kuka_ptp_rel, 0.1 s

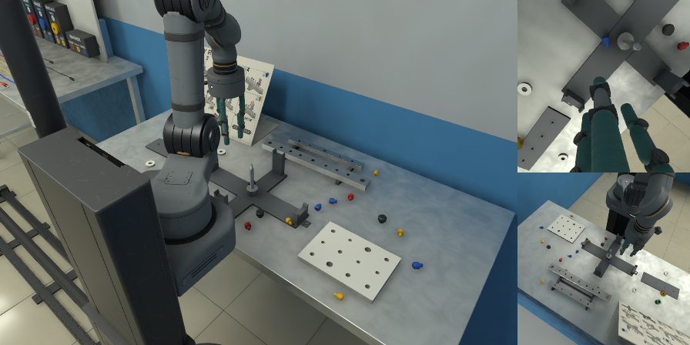R joints -34 10 0 131 -16 57 16, 404 182 187, 0 -1 -100, -11 -99 1, 45. Torso joints 797. Base. Camera -273 -501 777, 61 51 -61, 64 -77 -1

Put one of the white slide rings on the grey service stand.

PTP_REL {A1 -3.15, A2 -0.24, A3 2.17, A4 -0.01, A5 0.72, A6 -2.52, A7 4.54}
GRIP(44.6)
